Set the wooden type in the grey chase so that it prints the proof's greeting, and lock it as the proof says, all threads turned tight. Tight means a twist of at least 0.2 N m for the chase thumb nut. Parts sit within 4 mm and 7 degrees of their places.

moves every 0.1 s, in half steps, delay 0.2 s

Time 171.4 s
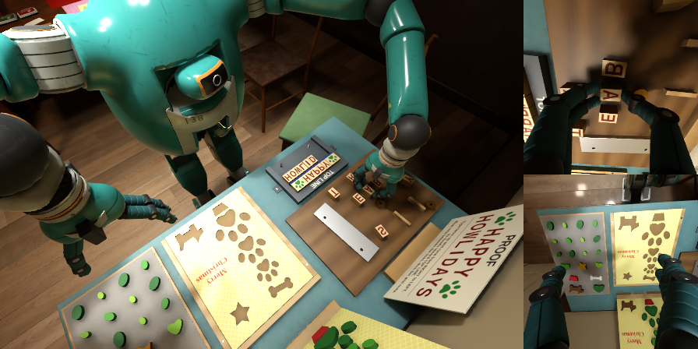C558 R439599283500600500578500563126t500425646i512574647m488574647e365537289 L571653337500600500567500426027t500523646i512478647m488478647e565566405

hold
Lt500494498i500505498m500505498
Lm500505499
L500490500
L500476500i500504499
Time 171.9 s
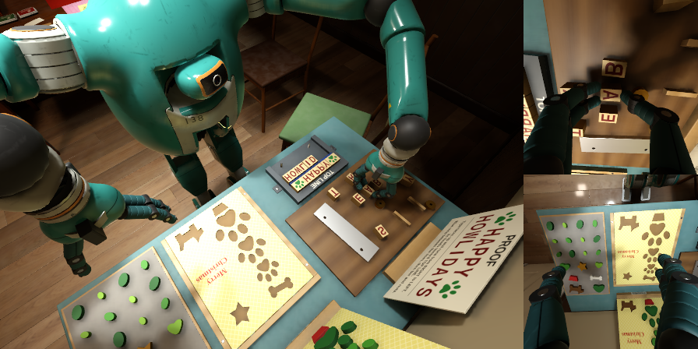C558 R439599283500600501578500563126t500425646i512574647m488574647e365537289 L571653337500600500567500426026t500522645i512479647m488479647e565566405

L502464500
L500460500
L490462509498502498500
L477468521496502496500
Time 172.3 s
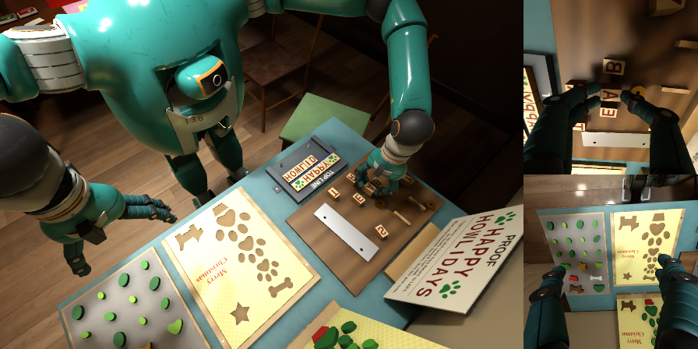C558 R439599283500600500578500563126t500425646i512574647m488574647e365537289 L571648337500600500567500426026t500522645i512479647m488479647e565562406

L456478542494502494500
L437486561492502492500
L420492578487504491500e508466576
L408498587485504489500e506472578
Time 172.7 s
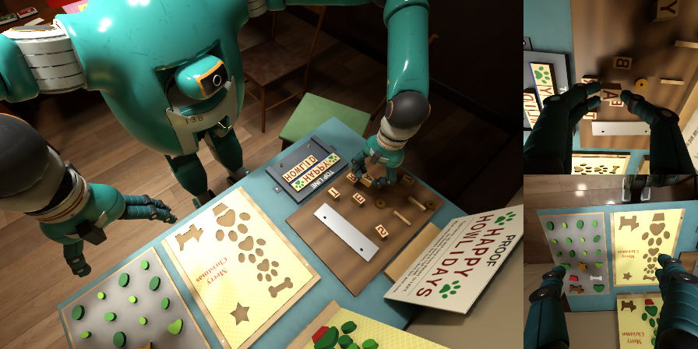C558 R439599283500600501578500563126t500425646i512574647m488574647e365537289 L566642342503600497566496425026t500522645i512479647m488479647e567558413

L405504591485504489500e504486568
L410510585487504491500e503500552
L431512564490504493500e502508532
L456514540494502496500
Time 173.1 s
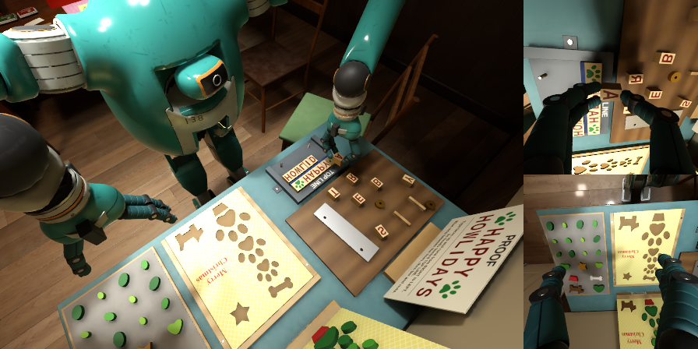C558 R439599283500600501578500563126t500425646i512574647m488574647e365537288 L545642362513598485563480425026t500522645i512479647m488479647e568553431

L477516519
L492514506500500500500
L500510500
hold
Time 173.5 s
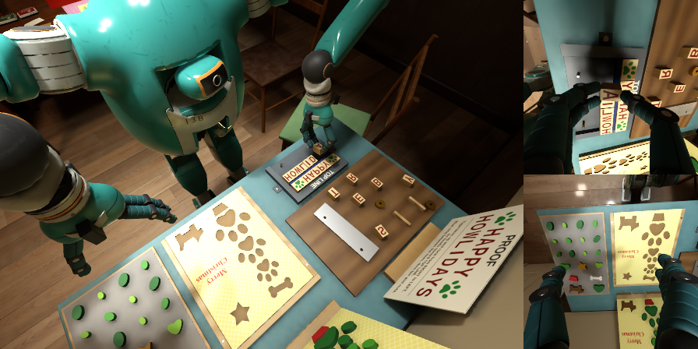C558 R439599283500600501578500563126t500425646i512574647m488574647e365537289 L537645370515597480561475425026t500522645i512479647m488479647e569555433

hold
hold
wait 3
L500508502
L498516504500498500500
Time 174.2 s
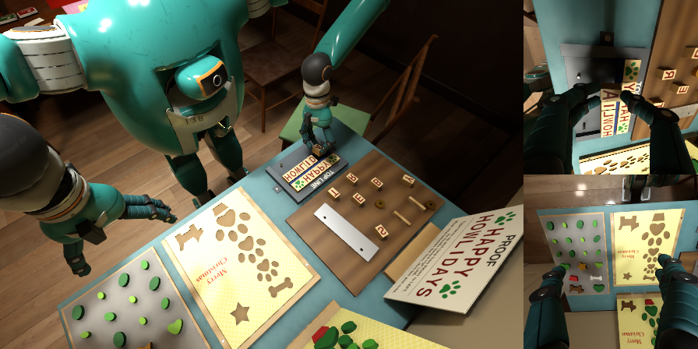C558 R439599283500600501578500563126t500425646i512574647m488574647e365537289 L537646370516597481561475425026t500522645i512479647m488479647e569555433

L498522502
L500522500
L500522500
L500518500
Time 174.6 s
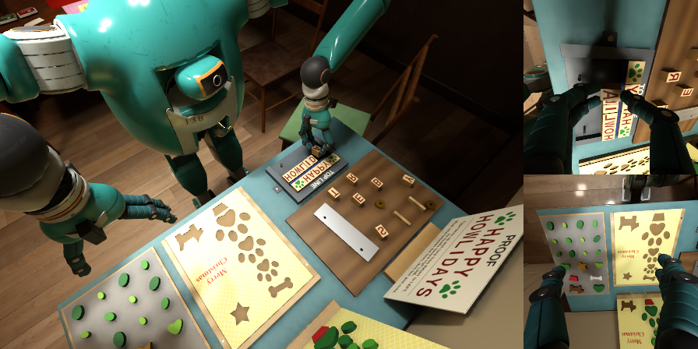C558 R439599283500600501578500563126t500425646i512574647m488574647e365537289 L537649370516597481562475425026t500522645i512479647m488479647e569557432

L498512498
L496506496
L496502494
L498500494
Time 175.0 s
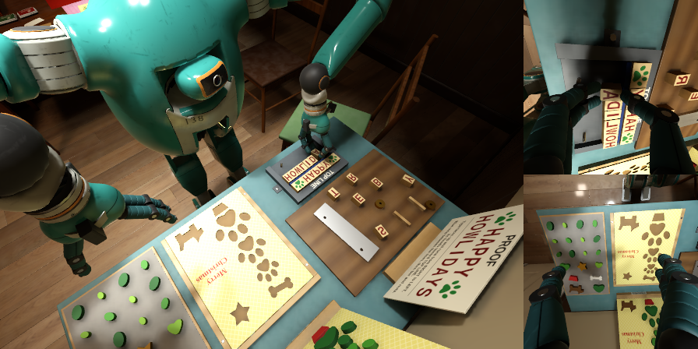C558 R439599283500600500578500563126t500425646i512574647m488574647e365537289 L537653370516597481562475425026t500522645i512479647m488479647e569560431

L498502498
hold
hold
hold
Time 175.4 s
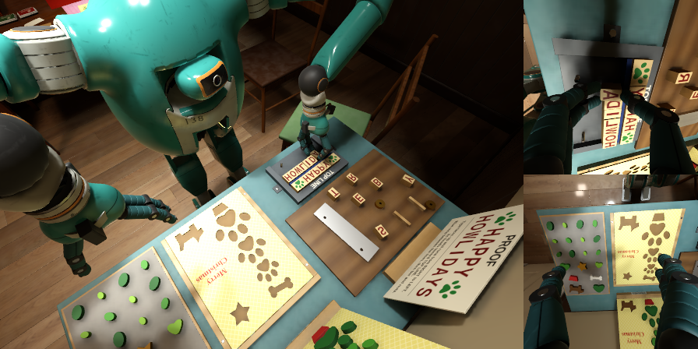C558 R439599283500600501578500563126t500425646i512574647m488574647e365537289 L536653369516597481562475425026t500522645i512479647m488479647e569561430

L504496496t500497499i500502499m500503499
L509492489498502498500t500501500i500501500m500501500
L509494489t500502500i500498500m500498500
L508498492t500503500i500497500m500497500
L506502494t500504500i500496500m500496500
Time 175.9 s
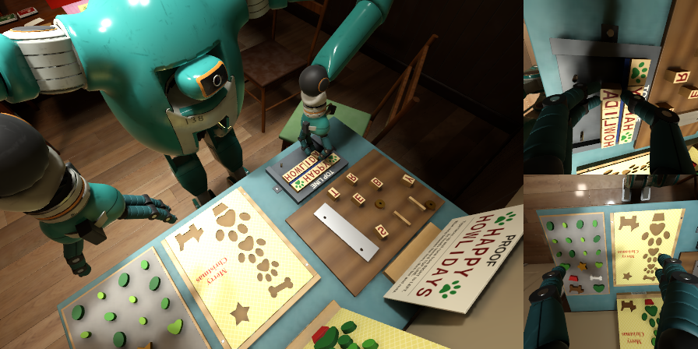C558 R439599283500600501578500563126t500425646i512574647m488574647e365537289 L537652368516597480561474425028t500523645i512478647m488478647e569560430

L504500494t500505500i500495500m500495500
L502494498i500496500m500496499
L500490500i500497500m500497499e498486500
L498486502i500499500m500499500
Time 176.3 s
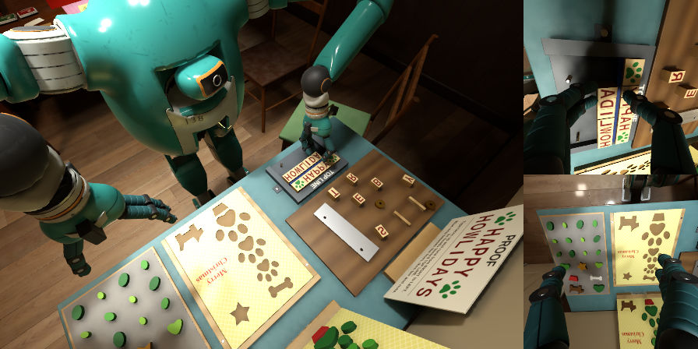C558 R439599283500600501578500563126t500425646i512574647m488574647e365537289 L538652367516597480561474425038t500527645i512473647m488472647e569560430

L500484500m500501500
L514482497502498502500i500501500m500501500
L531478488502498502500
L563478479506494504500
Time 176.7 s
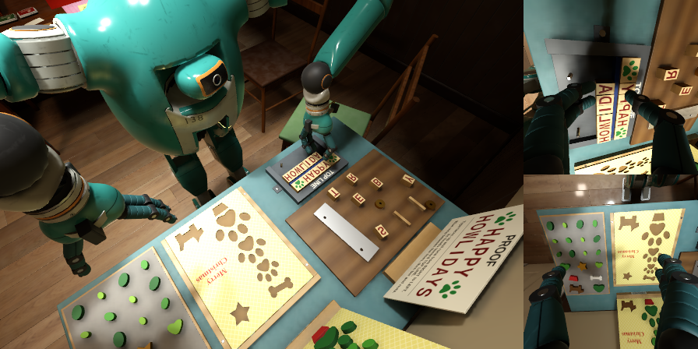C558 R439599283500600501578500563126t500425646i512574647m488574647e365536289 L538650367516597480561474425041t500529645i512471647m488471647e569558430

L593484469510492507500
L616488460511490509500
L632492455511488509500
L634496455511488509500e500508458
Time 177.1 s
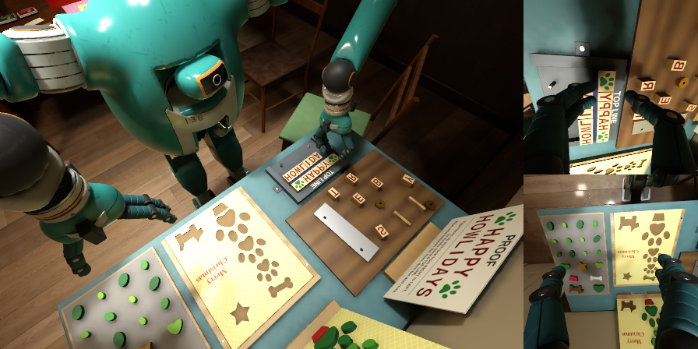C558 R439599283500600500578500563126t500425646i512574647m488574647e365536289 L551645363514598485565480427040t500529645i512472647m488471647e568554432

L630500455511488509500e499516444
L618502460508488508500
L608506464508490508500
L595506469508492506500
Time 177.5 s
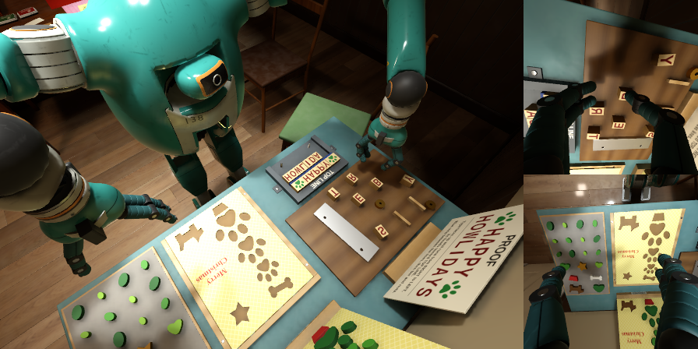C558 R439599283500600500578500563126t500425646i512574647m488574647e365537289 L582644352505600494573492432040t500529645i512472647m488471647e568558421

L573510478506492504500
L549512485504494502500
L524514495
L506512500
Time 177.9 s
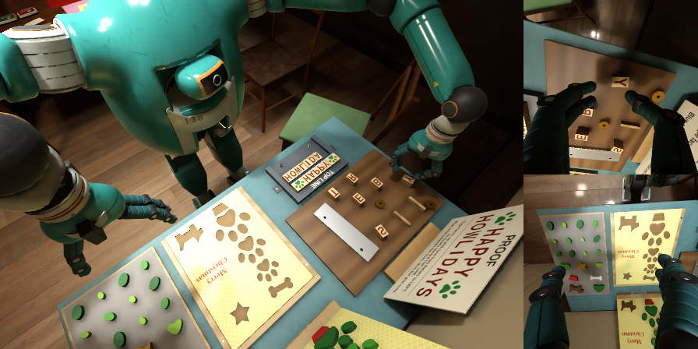C558 R439599283500600500578500563126t500425646i512574647m488574647e365536289 L598645346500600500577500436040t500529645i512472647m488471647e566564410

L502506500
L500502500
L500502500
hold
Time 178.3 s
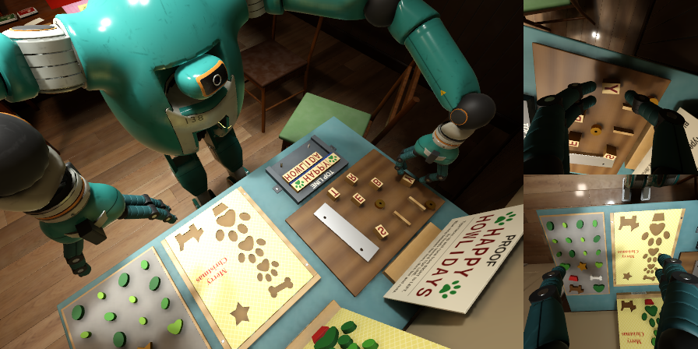C558 R439599283500600500578500563126t500425646i512574647m488574647e365536289 L601647346500600500578500437040t500529645i512472647m488471647e565567407

hold
L500508500
L500516500500502500500
L500522500
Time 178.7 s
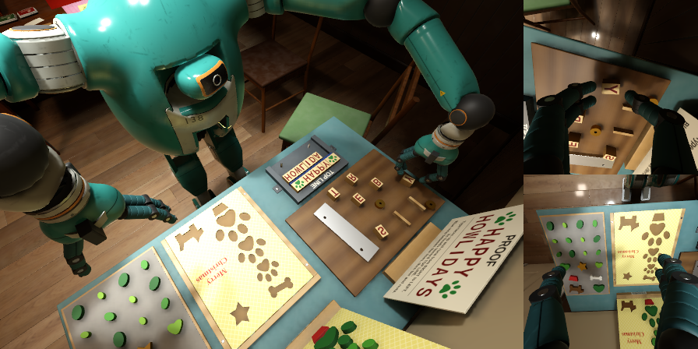C558 R439599283500600501578500563126t500425646i512574647m488574647e365536289 L601648346500600500578500437040t500529645i512472647m488471647e565567407

L500522498
L500518500
L500512500t500496500i500505500m500504500
Lt500495500m500505500
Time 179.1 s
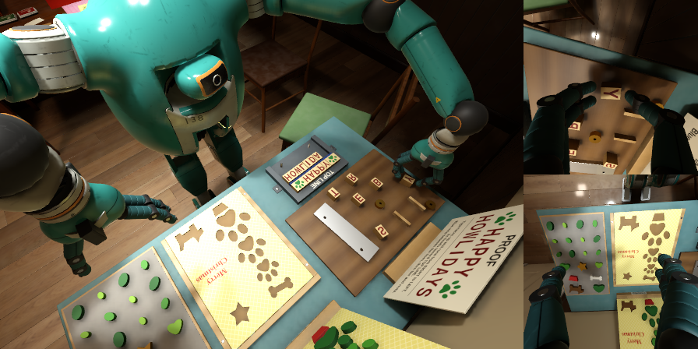C558 R439599283500600501578500563126t500425646i512574647m488574647e365537289 L601653345500600500577500436040t500529645i512472647m488471647e565570406

Lt500495500i500506500m500505500
Lt500495500i500506500m500505500
Lt500495500i500506500m500505500
Lt500500501i500501500m500505500
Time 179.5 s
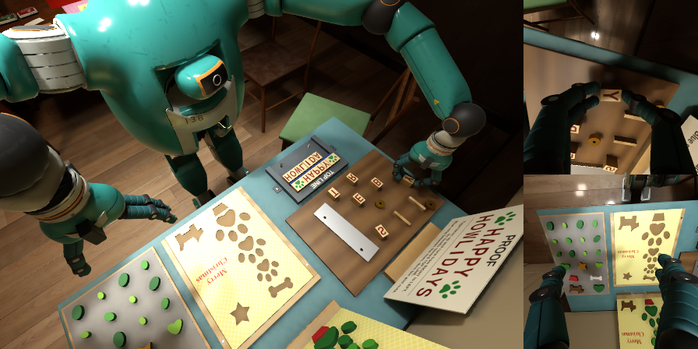C558 R439599283500600500578500563126t500425646i512574647m488574647e365536289 L601653345500600500577500436030t500524645i512477647m488476646e565570405

Lt500499500i500502499m500501500
L500502500t500495498i500504498m500502499
Lt500493497i500505498m500503498
Lt500493498i500505499m500504499
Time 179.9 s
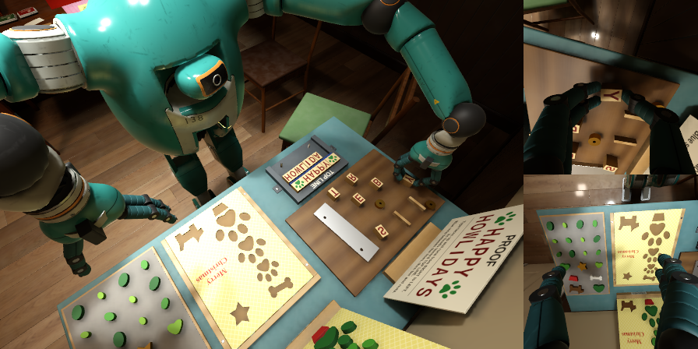C558 R439599283500600501578500563126t500425646i512574647m488574647e365536289 L601653345500600500577500436027t500523646i512479647m488479647e565570405

hold
L500494500
L500482500i500506499
L500470500
L500460500
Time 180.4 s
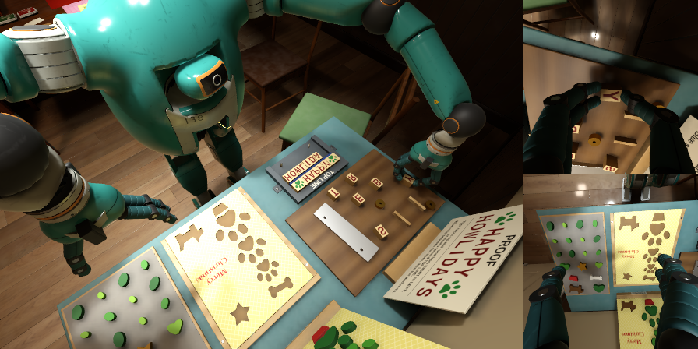C558 R439599283500600501578500563126t500425646i512574647m488574647e365537289 L601653346500600500577500436026t500522645i512479647m488479647e565570405

L494460502498500500500
L480468507498502500500
L459476518498504496500
L434482532496506494500
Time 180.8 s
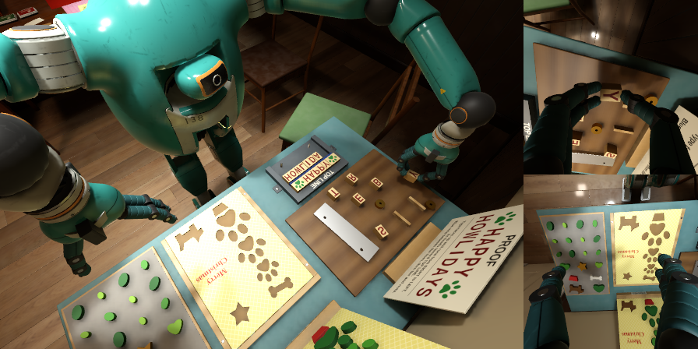C558 R439599283500600501578500563126t500425646i512574647m488574647e365536289 L600645346501600499577499436026t500522646i512479647m488479647e566564410

L412486541492508492500
L394492548492510492500e504456576
L384496550492512492500e500462568
L377500553490512493500e497474562
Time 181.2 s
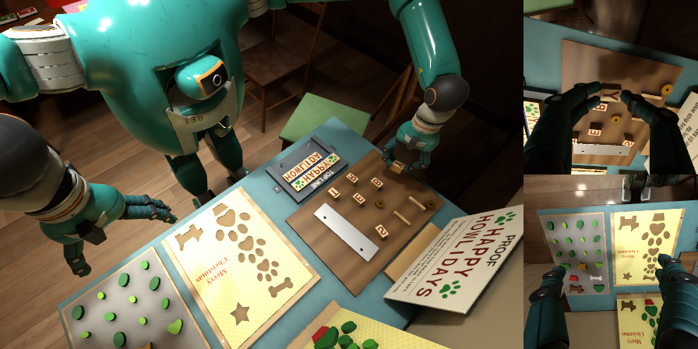C558 R439599283500600501578500563126t500425646i512574647m488574647e365536289 L588641352505600496574493433026t500522646i512479647m488479647e568557422

L369504557490512493500
L369506557490512493500
L377510555490512493500
L406512543492510494500
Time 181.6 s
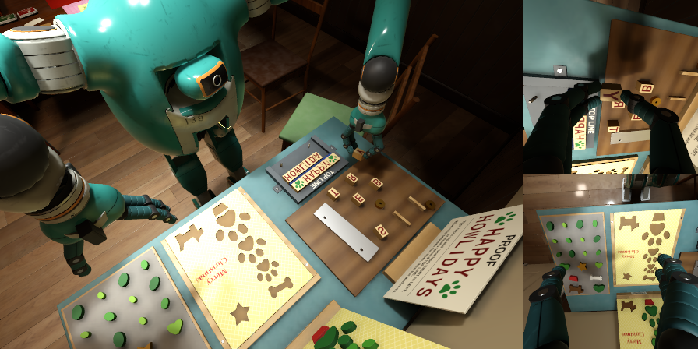C558 R439599283500600501578500563126t500425646i512574647m488574647e365537289 L562641363512599488567483428026t500522646i512479647m488479647e568551435

L439514527496506498500e502508498
L471514512498502500500
L490514503
hold
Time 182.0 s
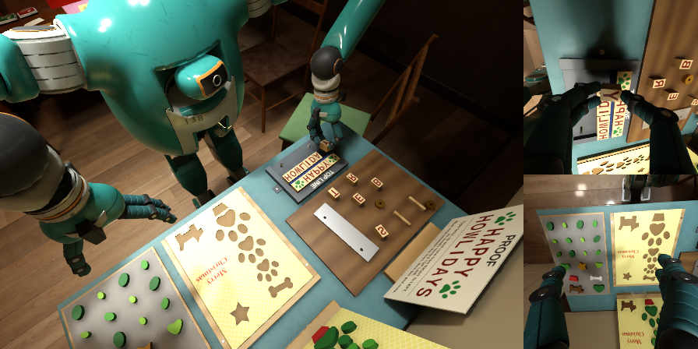C558 R439599283500600501578500563126t500425646i512574647m488574647e365537289 L541644372516597481561475425026t500522646i512479647m488479647e568553439

L502504500
hold
hold
hold
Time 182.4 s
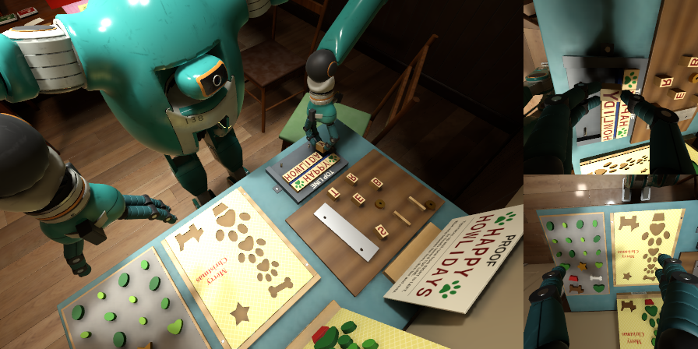C558 R439599283500600501578500563126t500425646i512574647m488574647e365537289 L540646373516597480561475425026t500522646i512479647m488479647e568554438

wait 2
L502508502500498500500
L502516504500496500500
L500522502
L500522500
L500522500
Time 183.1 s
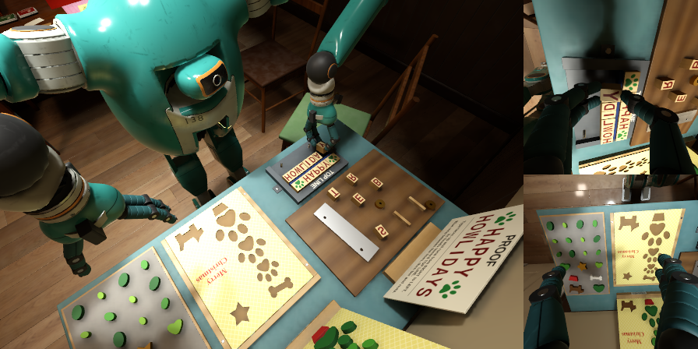C558 R439599283500600501578500563126t500425646i512574647m488574647e365537289 L541648373516597481562475426026t500522646i512479647m488479647e568555438

L498518500
L498512496
L498506494
L498504496
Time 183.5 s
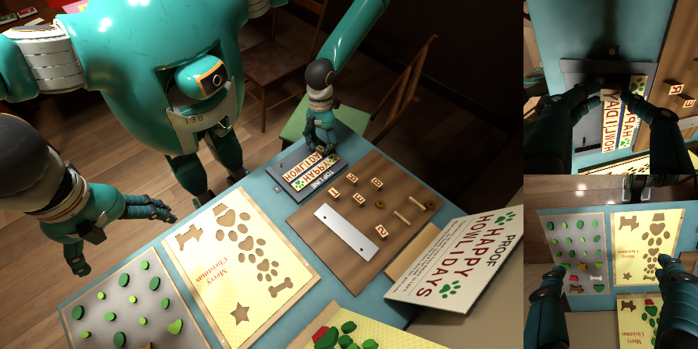C558 R439599283500600500578500563126t500425646i512574647m488574647e365537289 L541653373516597481562475426026t500522646i512479647m488479647e569559436

hold
hold
hold
L504496496500502500500t500497499i500503499m500502499
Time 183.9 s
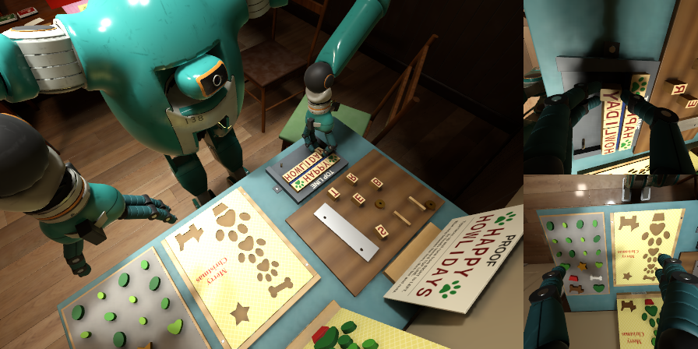C558 R439599283500600500578500563126t500425646i512574647m488574647e365537289 L540653372516597481562475426026t500522646i512479647m488479647e569559435

L508492492498504498500t500501500i500501500m500501500
L509494489t500502500i500498500m500498500
L509498489t500503500i500498500m500497500
L508502492t500504500i500497500m500496500
L506500494t500505500i500495499m500495500
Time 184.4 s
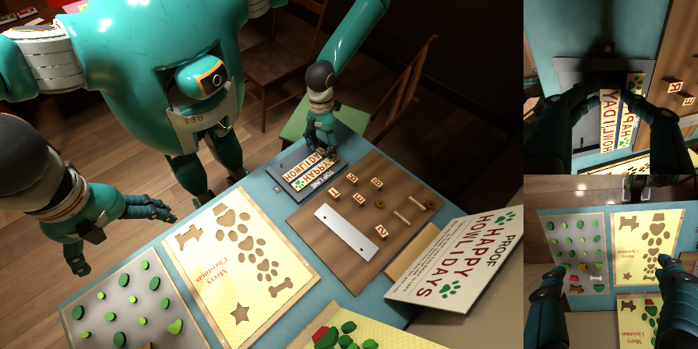C558 R439599283500600500578500563126t500425646i512574647m488574647e365537289 L541652371516597480561474425030t500524646i512477647m488477647e569558435

L502496496500500500500t500504500i500496499m500496500
L500490500
L498486502i500500499m500500499
L500484500i500501500
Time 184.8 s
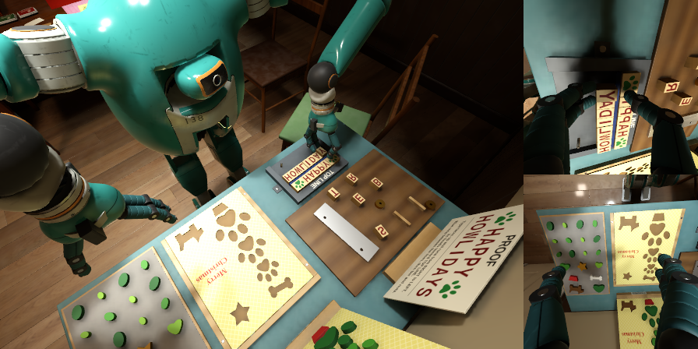C558 R439599283500600501578500563126t500425646i512574647m488574647e365537289 L542652370516597480561474425041t500529646i512471647m488471647e569558435

L505482490m500501500e498482494
L513480475502502502500
L525480449506506504500
L538484424508508506500
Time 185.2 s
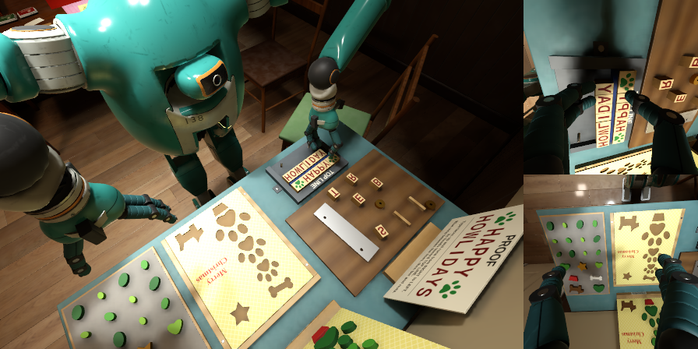C558 R439599283500600500578500563126t500425646i512574647m488574647e365537289 L542649369516597480561474425041t500529646i512471647m488471646e569556435

L547488405508508506500
L552490393510510507500
L554494389510510507500e487510407
L554498389510510505500e481516403
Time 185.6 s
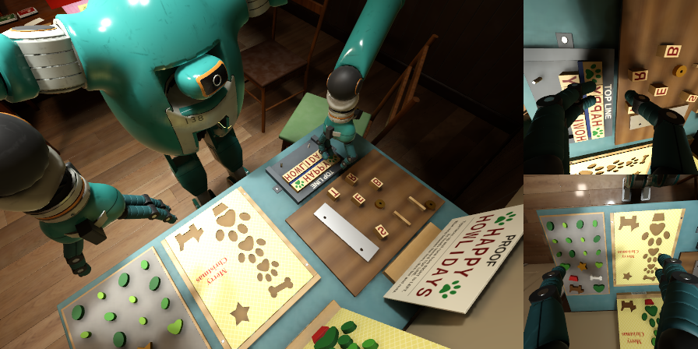C558 R439599283500600500578500563126t500425646i512574647m488574647e365537289 L550645354512598484558480421041t500529646i512472647m488471647e568554425

L551500397510510505500
L549502401508510506500
L546504414508508504500
L540504424506508502500
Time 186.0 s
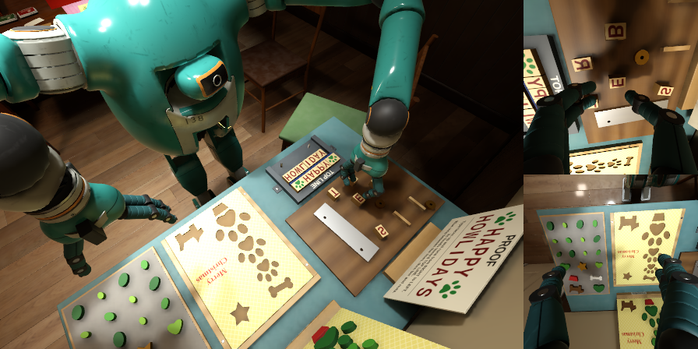C558 R439599283500600500578500563126t500425646i512574647m488574647e365537289 L562644328504600493552492415041t500529646i512472647m488471647e562560399

L536504432506506502500
L533508442506504502500
L528510452504504500500
L519510471
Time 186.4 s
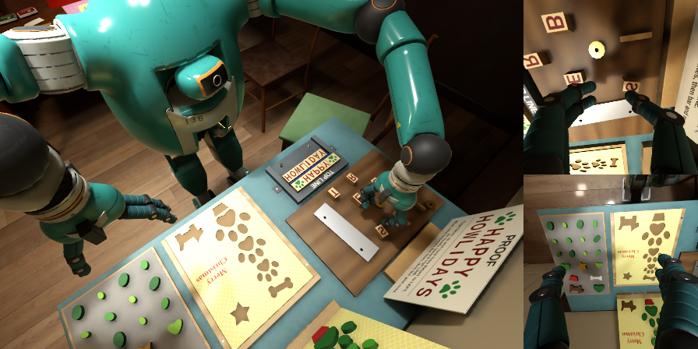C558 R439599283500600500578500563126t500425646i512574647m488574647e365537289 L570645312500600499547499412041t500529646i512472647m488471647e551569381

L509512489500500498500
L504510500
L502506502
L502502500500500500500
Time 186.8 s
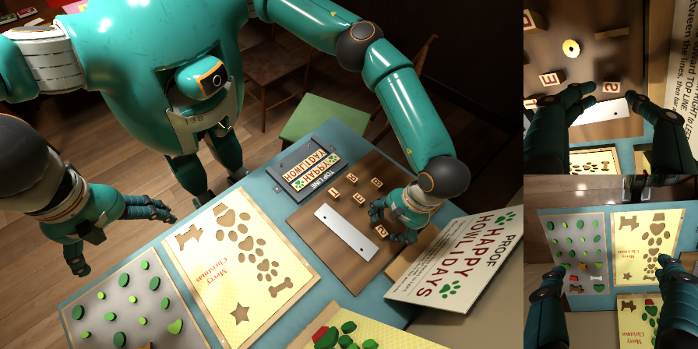C558 R439599283500600500578500563126t500425646i512574647m488574647e365537289 L572647307500600500545500411041t500529646i512472647m488471647e545574374

hold
hold
hold
L500506498
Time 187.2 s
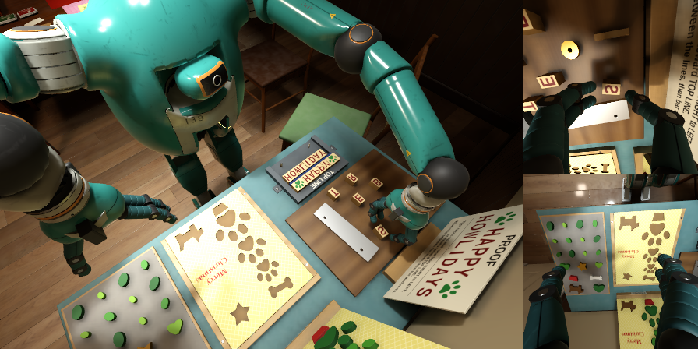C558 R439599283500600501578500563126t500425646i512574647m488574647e365537289 L573648307500600500545500411041t500529646i512472647m488471647e545574374

L500514496
L498522498
L500522500
L500518500500498500500
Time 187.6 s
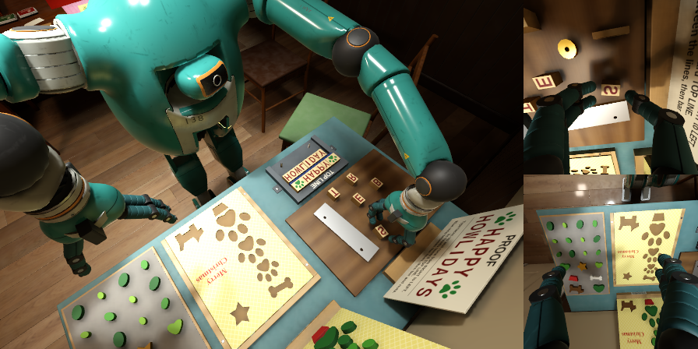C558 R439599283500600501578500563126t500425646i512574647m488574647e365537289 L573650306500600500545500411041t500529646i512472647m488471647e544576373

L500512500t500495500i500504500m500504500
L500506500i500505500m500505500
Lt500494500i500505500m500505500
L500500500500502500500t500494500i500505500m500505500
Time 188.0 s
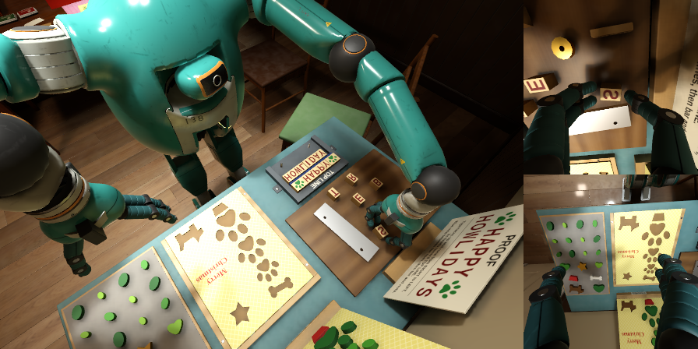C558 R439599283500600501578500563126t500425646i512574647m488574647e365537289 L572653306500600500546500411037t500527646i512473647m488473647e543578373

Lt500495500i500505500m500505500
Lt500497500i500505500m500505500
Lt500497499i500502499m500502499
Lt500494498i500504499m500503499
Lt500493497m500504498
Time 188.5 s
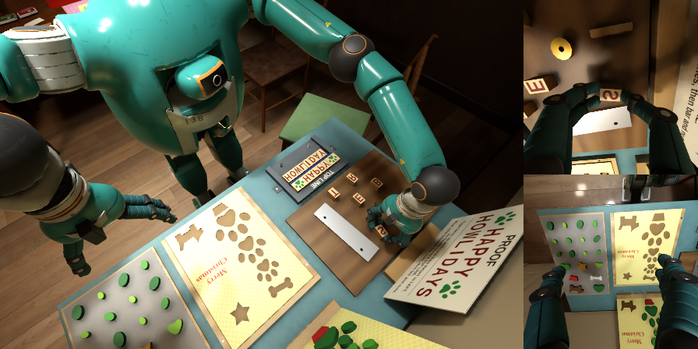C558 R439599283500600500578500563126t500425646i512574647m488574647e365537289 L572653306500600500545500411027t500522646i512478647m488478647e543578373

L502498500t500493498i500505499m500505499
L502488500
L500476500
L500464500
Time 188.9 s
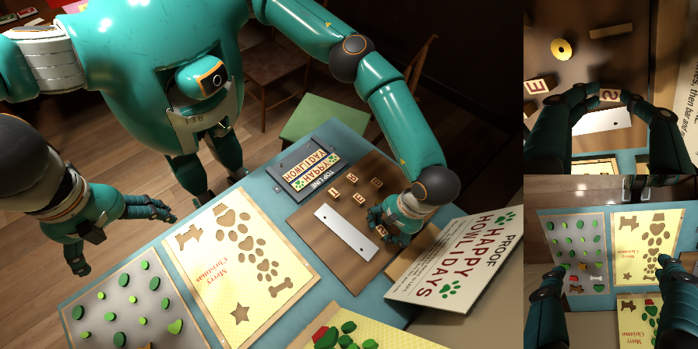C558 R439599283500600501578500563126t500425646i512574647m488574647e365537289 L573652306500600500545500411026t500521646i512478647m488478647e543577373

L498462502
L495466510498498500500
L491474524498498498500
L484482543496496498500
